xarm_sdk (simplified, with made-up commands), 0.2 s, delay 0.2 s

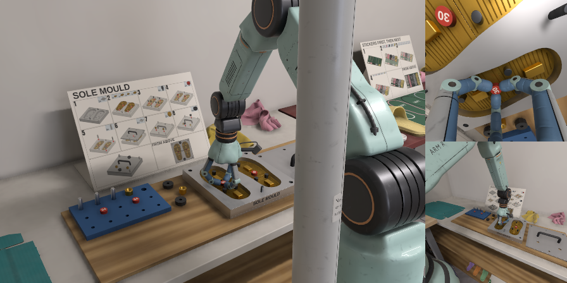R 486 -88 32, 0 0 -100, -49 87 -1, 15, tips 0 -16 132, 13 7 133, -14 8 132. Base. Camera -297 527 657, 73 -53 -44, -58 -82 3
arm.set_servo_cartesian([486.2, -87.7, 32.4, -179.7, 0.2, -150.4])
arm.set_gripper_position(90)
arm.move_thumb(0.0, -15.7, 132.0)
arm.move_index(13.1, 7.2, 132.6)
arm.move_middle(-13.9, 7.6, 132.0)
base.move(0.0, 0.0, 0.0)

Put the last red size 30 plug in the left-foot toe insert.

arm.set_servo_cartesian([486.2, -87.6, 32.0, -179.7, 0.2, -151.1])
arm.set_gripper_position(74)
arm.move_thumb(0.0, -14.5, 131.5)
arm.move_index(12.1, 6.7, 132.1)
arm.move_middle(-12.9, 7.1, 131.4)
base.move(-0.1, -0.2, 0.0)
